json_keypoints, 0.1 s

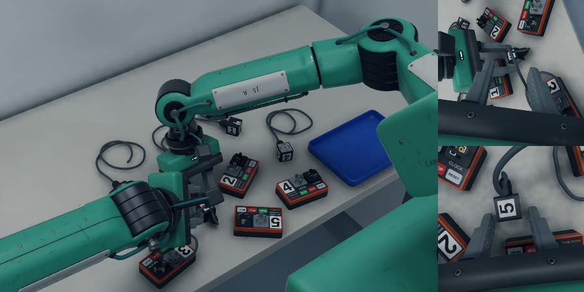R 582 -56 21, -37 0 -93, 0 100 0, 41. L 502 16 136, 32 -68 -66, -63 36 -68, 41. Camera -92 432 959, 57 -45 -69, -59 -81 3
{"right": {"points": [627.3, -55.9, 131.9, 582.4, -86.9, 20.7, 582.4, -25.4, 20.6]}, "left": {"points": [463.3, 98.3, 215.2, 482.3, 27.4, 115.4, 521.1, 5.2, 157.4]}}

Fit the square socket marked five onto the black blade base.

{"right": {"points": [627.1, -56.5, 131.9, 582.3, -67.4, 20.6, 582.3, -45.9, 20.6]}, "left": {"points": [463.3, 98.2, 215.2, 482.2, 27.3, 115.4, 521.1, 5.2, 157.3]}}
